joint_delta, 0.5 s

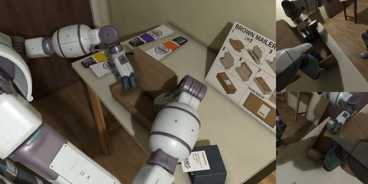R joints 33 33 -26 99 69 -86 -60, 576 -178 837, 0 -5 -100, 0 100 -5, 9, tips 22 43 152, 30 72 153, 6 72 152. L joints 40 35 -40 98 72 -78 -54, 579 115 830, 0 4 -100, 1 100 4, 8, tips 22 -43 152, 31 -71 154, 6 -71 151. Torso joints 549. Base. Camera 26 -799 1762, 42 61 -67, 79 -61 -7

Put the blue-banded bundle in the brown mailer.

R515511509530517474530517t500492501i500510501m500509502 L516511509532514474531538t500520501i500478501m500477503 B500500500
